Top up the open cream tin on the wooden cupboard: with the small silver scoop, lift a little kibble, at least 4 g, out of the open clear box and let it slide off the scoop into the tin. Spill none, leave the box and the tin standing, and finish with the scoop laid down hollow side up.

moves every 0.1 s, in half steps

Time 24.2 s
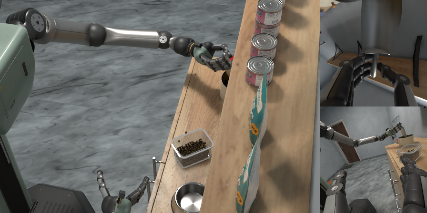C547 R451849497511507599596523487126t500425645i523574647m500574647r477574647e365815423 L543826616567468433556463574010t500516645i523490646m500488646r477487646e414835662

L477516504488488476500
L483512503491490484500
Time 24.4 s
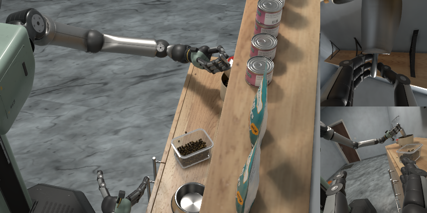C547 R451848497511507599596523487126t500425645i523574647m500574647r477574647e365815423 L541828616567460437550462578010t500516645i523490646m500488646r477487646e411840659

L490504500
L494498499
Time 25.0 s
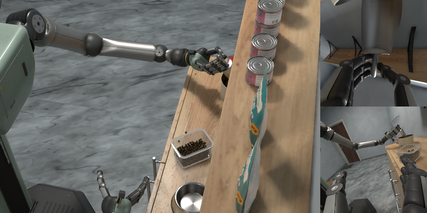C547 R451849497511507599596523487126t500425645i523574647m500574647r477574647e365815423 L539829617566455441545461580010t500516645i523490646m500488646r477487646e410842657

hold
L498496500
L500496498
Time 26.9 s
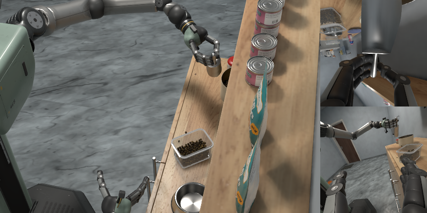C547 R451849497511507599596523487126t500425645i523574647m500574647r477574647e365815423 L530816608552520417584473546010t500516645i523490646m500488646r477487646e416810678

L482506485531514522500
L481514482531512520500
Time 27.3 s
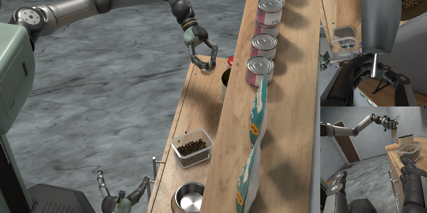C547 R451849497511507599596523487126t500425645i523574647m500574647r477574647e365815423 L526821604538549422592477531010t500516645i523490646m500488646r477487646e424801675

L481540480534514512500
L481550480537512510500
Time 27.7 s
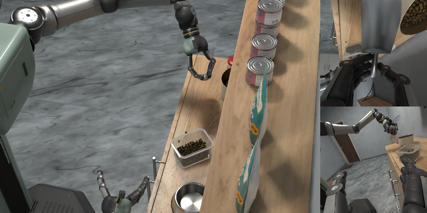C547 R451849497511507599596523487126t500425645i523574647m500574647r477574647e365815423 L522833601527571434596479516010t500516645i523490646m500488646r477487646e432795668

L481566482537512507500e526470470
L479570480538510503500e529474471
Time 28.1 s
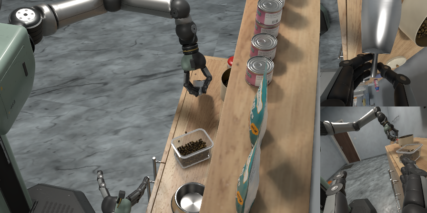C547 R451848497511507599596523487126t500425645i523574647m500574647r477574647e365815423 L518849597520587455598478502010t500516645i523490646m500488646r477487646e437790663

L481564482535512496500
L479564482538512494500
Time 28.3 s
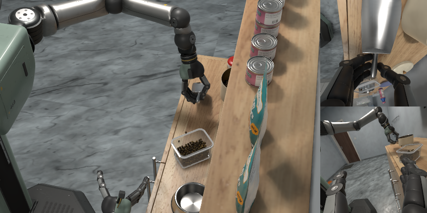C547 R451849497511507599596523487126t500425645i523574647m500574647r477574647e365815423 L517855596520591463597477496010t500516645i523490646m500488646r477487646e439790659

L481558482536510494500
L484550485527508495500
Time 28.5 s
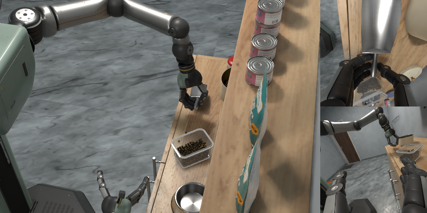C547 R451849497511507599596523487126t500425645i523574647m500574647r477574647e365815423 L515863593521595477596476488010t500516645i523490646m500488646r477487646e441791656

L488542490519506495500
L490534496511504496500
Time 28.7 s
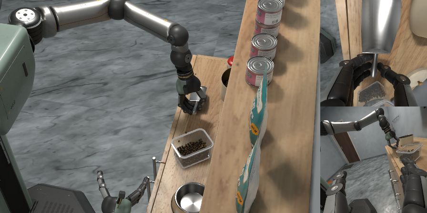C547 R451849497511507599596523487126t500425645i523574647m500574647r477574647e365815423 L514868593522596482596475484010t500516645i523490646m500488646r477487646e443792653

L494528499
L496520501
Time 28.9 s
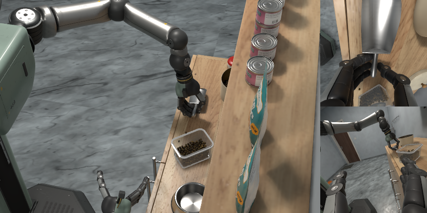C547 R451849497511507599596523487126t500425645i523574647m500574647r477574647e365815423 L514871593522596483595475484010t500516645i523490646m500488646r477487646e443793653

L498510502
L500504500
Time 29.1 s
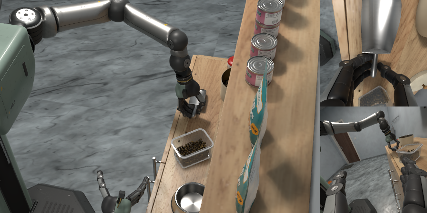C547 R451849497511507599596523487126t500425645i523574647m500574647r477574647e365815423 L514872593522596483595475484010t500516645i523490646m500488646r477487646e443794653

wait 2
Lt500471484r500518492
Lt500477489i500511495m500514494r500513494
Lt500492497i500504498m500505498r500505498
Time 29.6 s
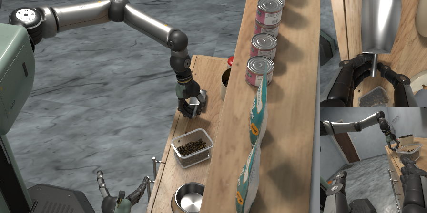C547 R451849497511507599596523487126t500425645i523574647m500574647r477574647e365815423 L514872593522596483595475484010t500516645i523490646m500488646r477487646e443794653

Lt500501500i500499500m500499500r500499500
hold
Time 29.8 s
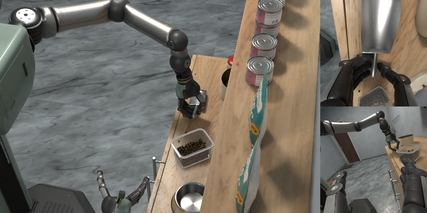C547 R451849497511507599596523487126t500425645i523574647m500574647r477574647e365815423 L514872593522596483595475484013t500517645i523489646m500487646r477486646e443794653

Lt500501500
Li500499500m500500499r500499500
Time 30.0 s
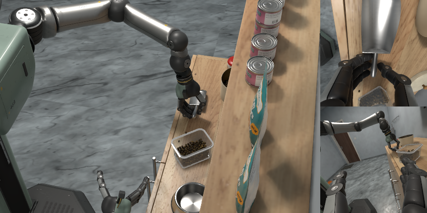C547 R451849497511507599596523487126t500425645i523574647m500574647r477574647e365815423 L514872593522596483595475484014t500518646i523488646m500486647r477485646e443794653

Lt500502500i500497500m500497500r500497500
Lt500506499i500492500m500492500r500493500
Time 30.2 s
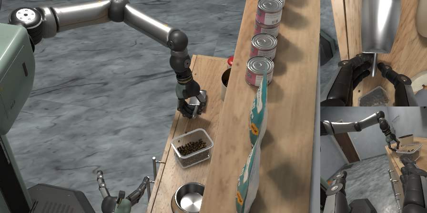C547 R451849497511507599596523487126t500425645i523574647m500574647r477574647e365815423 L514872593522596483595475484016t500519646i523487646m500485646r477484646e443794653

Lt500507499i500491500m500491500r500492500
Lt500505499i500492500m500494500r500495500
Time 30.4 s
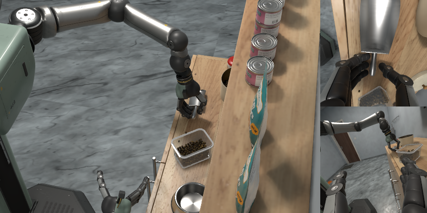C547 R451849497511507599596523487126t500425645i523574647m500574647r477574647e365815423 L514872593523596483595475484025t500522645i523482646m500480646r477480646e443794653

hold
Lt500501500
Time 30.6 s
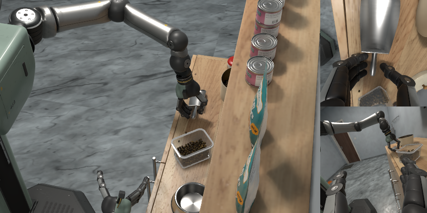C547 R451849497511507599596523487126t500425645i523574647m500574647r477574647e365815423 L514872593523596483595475484029t500524645i523478646m500478646r477478646e443794653

hold
hold
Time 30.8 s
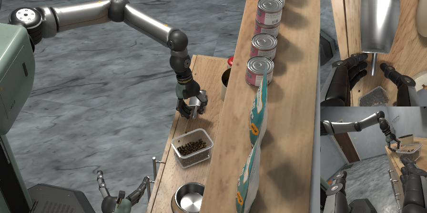C547 R451849497511507599596523487126t500425645i523574647m500574647r477574647e365815423 L514872593523596483595475484030t500525645i523477646m500477646r477478646e443794653

hold
L498496502
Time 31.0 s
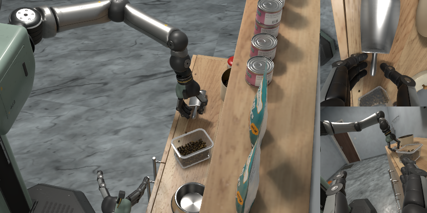C547 R451849497511507599596523487126t500425645i523574647m500574647r477574647e365815423 L514872593523596483595475484030t500525645i523477646m500477646r477478646e443794653

L496494501t500502500i500498500m500498500r500497500
L496488501
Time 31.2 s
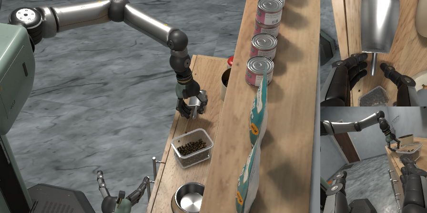C547 R451849497511507599596523487126t500425645i523574647m500574647r477574647e365815423 L514871593522596483595475484031t500525645i523477646m500477646r477477646e443794653

L495478503m500498500
L493464507t500505500i500495500m500495500r500496500
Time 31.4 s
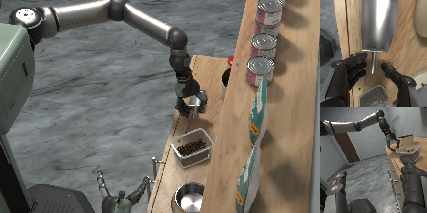C547 R451849497511507599596523487126t500425645i523574647m500574647r477574647e365815423 L514870593523596483595475484033t500526645i523476646m500476646r477475646e442793653

L486452508t500508500i500492500m500492500r500493500
L474444508t500510500i500490500m500490500r500490500e498464514
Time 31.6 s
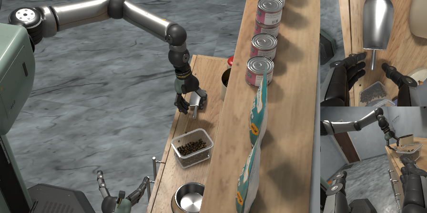C547 R451849497511507599596523487126t500425645i523574647m500574647r477574647e365815423 L513866594523596483595475484037t500528645i523473646m500473646r477473646e442791655

L462438508t500510500i500490500m500490500r500490500e492448523
Re506498501 L448434509e484436532
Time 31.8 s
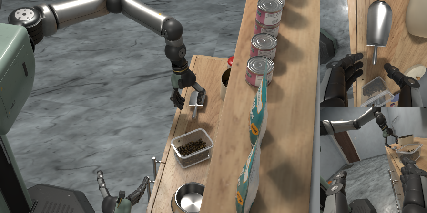C547 R451849497511507599596523487126t500425645i523574647m500574647r477574647e365815423 L509858594523596483595474484052t500535645i523466646m500466646r477466646e441786658

Re506500501 L437436509e480436533
L446448509e482450523
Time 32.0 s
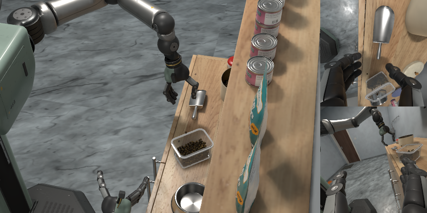C547 R451848497511507599596523487126t500425645i523574647m500574647r477574647e365815422 L502851595523596483595474484058t500539645i523462646m500463646r477463646e438779662

L462464506e488460512
L479480502
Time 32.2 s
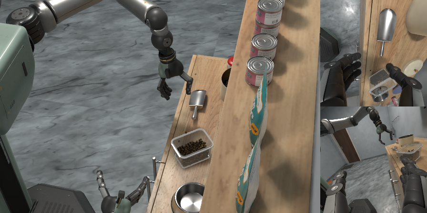C547 R451848497511507599597523487126t500425645i523574647m500574647r477574647e365815423 L498847596523596483595474484059t500539645i523462646m500462646r477462646e436774665

hold
hold
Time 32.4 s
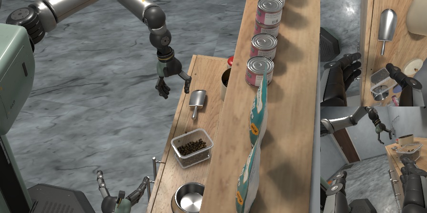C547 R451849497511507599596523487126t500425645i523574647m500574647r477574647e365815423 L497847596523596483595474484059t500539645i523462646m500462646r477462646e435773665

hold
hold
